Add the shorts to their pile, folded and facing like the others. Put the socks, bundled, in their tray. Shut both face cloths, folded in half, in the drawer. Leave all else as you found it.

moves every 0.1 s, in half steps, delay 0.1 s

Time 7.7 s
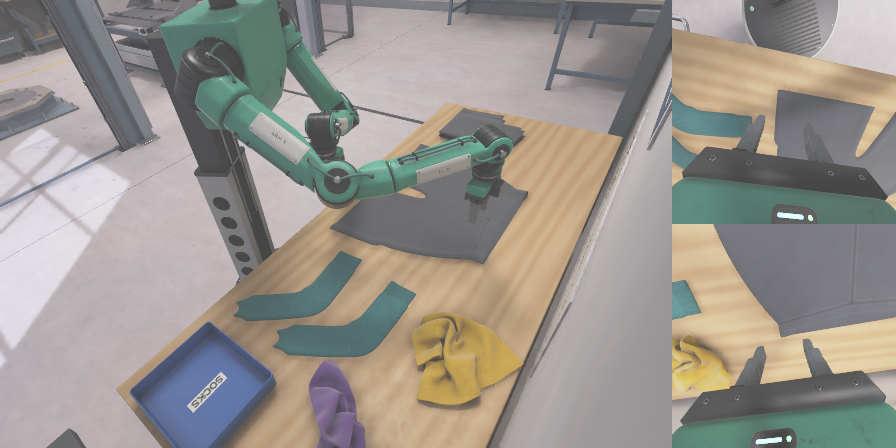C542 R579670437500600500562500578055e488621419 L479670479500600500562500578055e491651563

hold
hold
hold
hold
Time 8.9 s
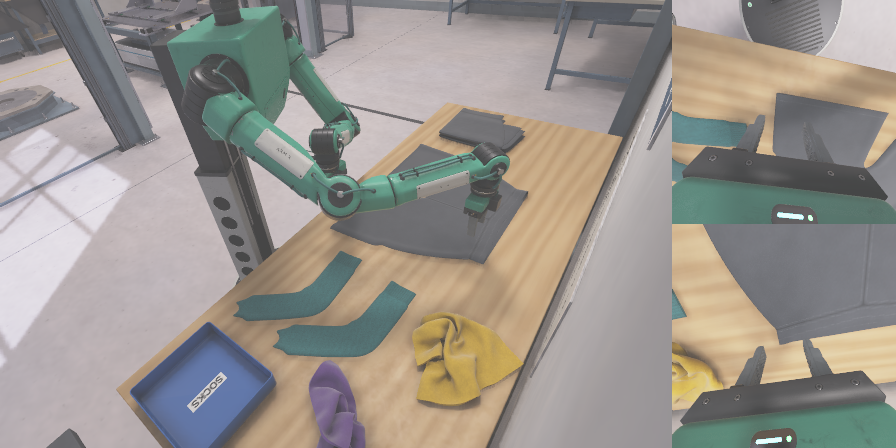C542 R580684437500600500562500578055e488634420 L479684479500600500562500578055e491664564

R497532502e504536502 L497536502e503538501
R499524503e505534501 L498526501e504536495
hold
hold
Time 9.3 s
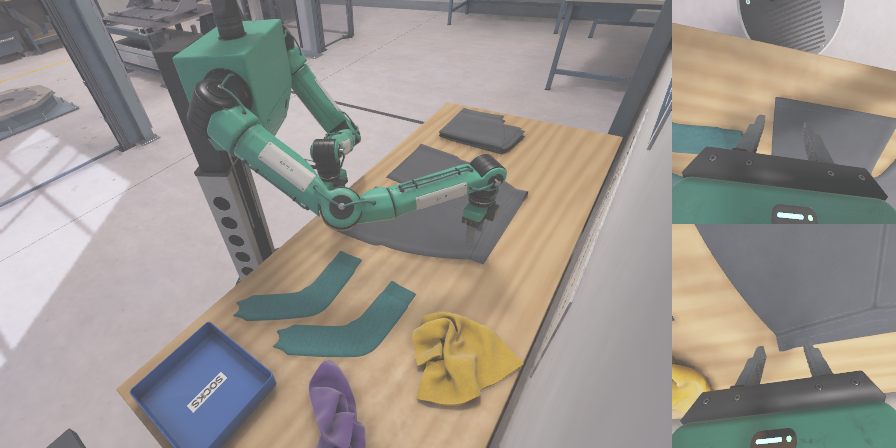C542 R580691437500600500562500578055e488641419 L479691479500600500562500578055e491671563

hold
hold
hold
R504526500500500500495 L505526501500500500495e521488513
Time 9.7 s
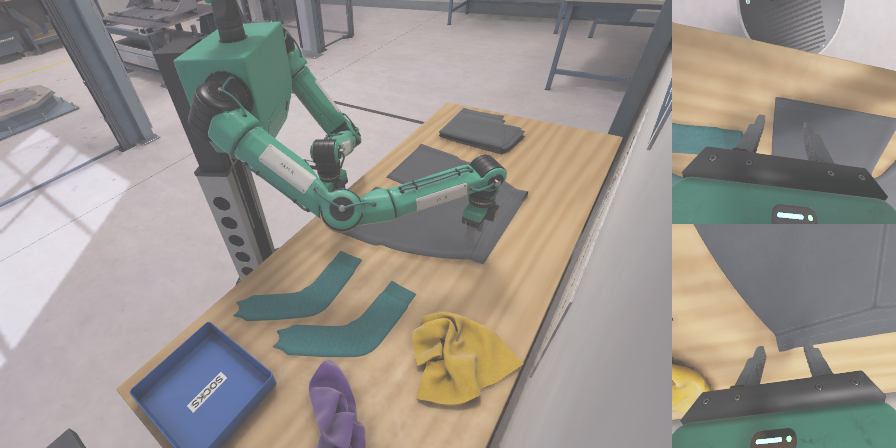C542 R580690437500600500562500578055e488641419 L479690479500600500562500578055e491671563

R510554497500500500491 L512554500500500500491e542476524
R512564497 L517564502e546470524
R512558497 L514558501e532480518
R506540499 L506540503
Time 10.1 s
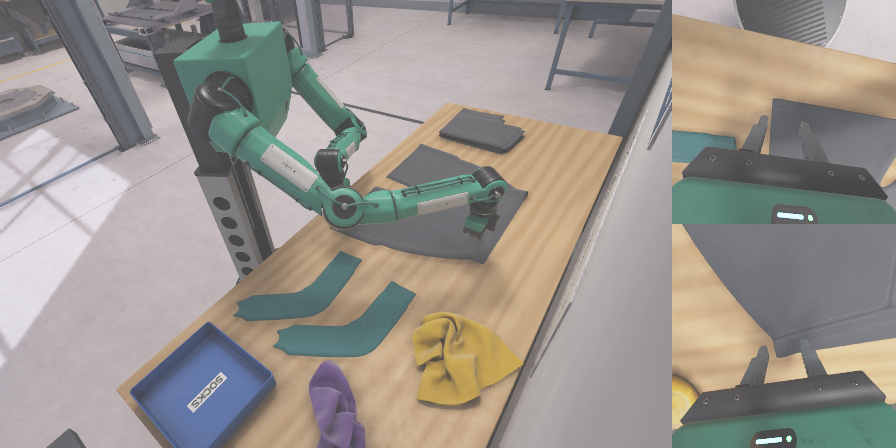C542 R582702436499600500562500578046e490642425 L482702478501600501562499578046e499666567

R500520500 L499522503
R497512502 L498514501
R497512502 L498514501
R499514503 L498514501
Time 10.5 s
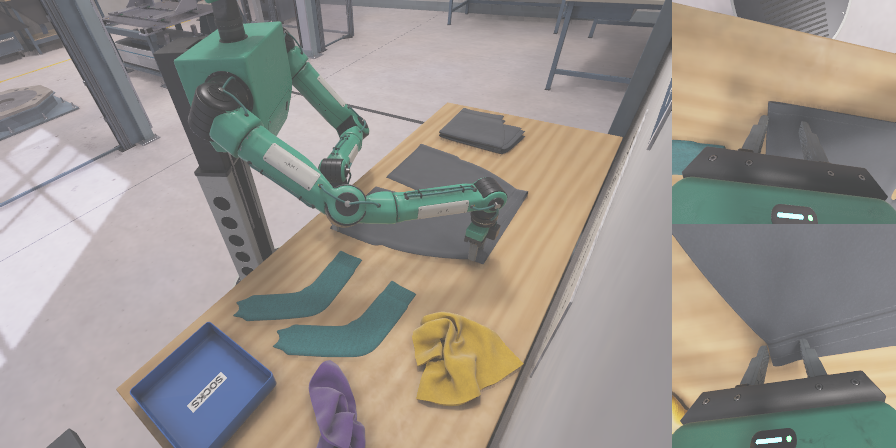C542 R583708435500600500562500578046e490643426 L482708478500600500562500578046e499667568

R499512503 L499514503
hold
R497504502
hold
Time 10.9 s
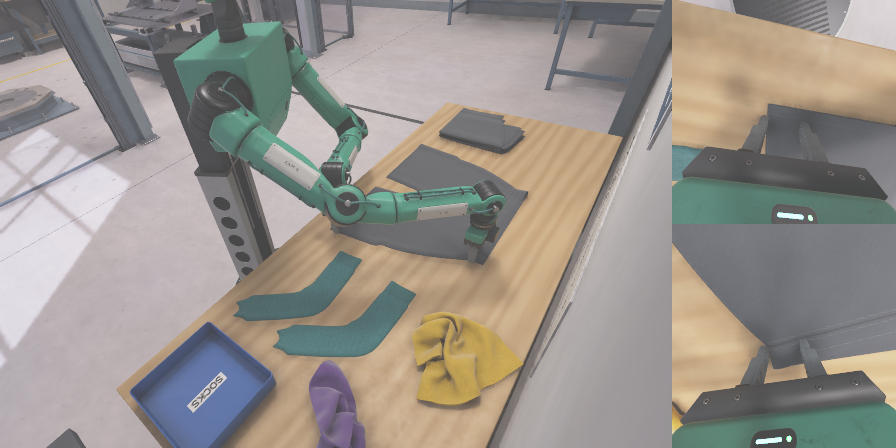C542 R583709435500600500562500578046e490643427 L482710478500600500562500578046e498667569

hold
L498504501
R497506502 L498506501
L499506503
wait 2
R498506504501500502493 L499506503498500501493
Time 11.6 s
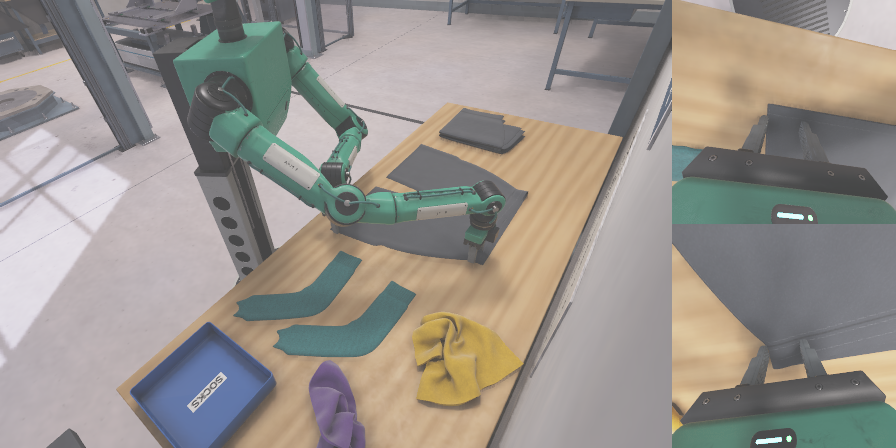C542 R583709435500600500562500578046e490643427 L482710478501600500562499578046e498667568

R498506504501500502490 L500506504498500501490
R498506501498502501495 L501506506500500500490
R498504501498502501490 L500506504500500500490
R498504501 L500506504
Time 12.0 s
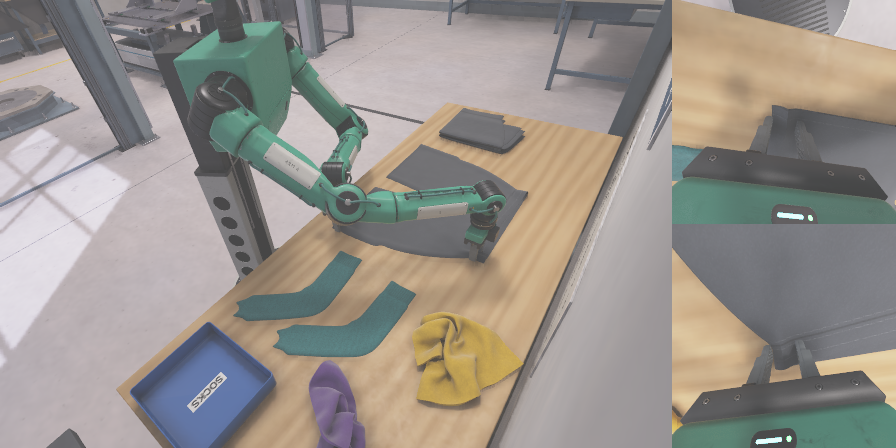C542 R584709436501600501562499578027e491643427 L483710479501600500562499578027e498667569

R498506501498500501496 L500506504499500503495
R499506503 L500506504
R499504503498500501493 L500506504500500500494
R499504503
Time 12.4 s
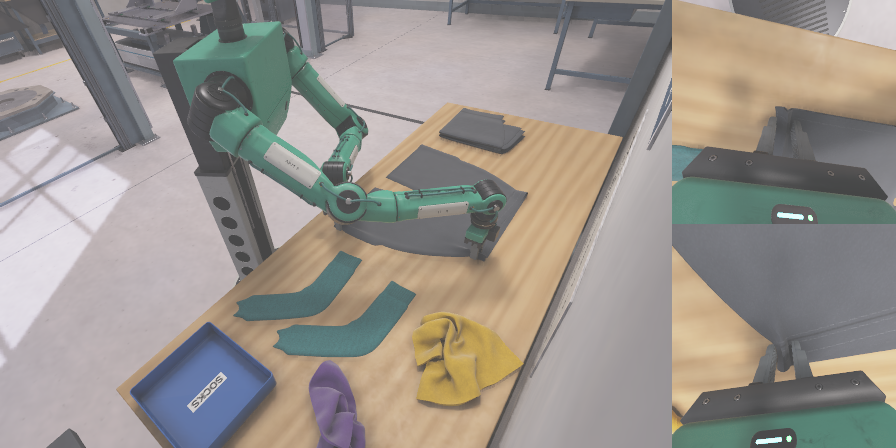C542 R584709437500600500562500578017e491643428 L483710480500600500562499578017e499667570

R499506503498500501493 L500506504498500501493
L501506506
R499504503500500500497 L501506506500500500495
hold
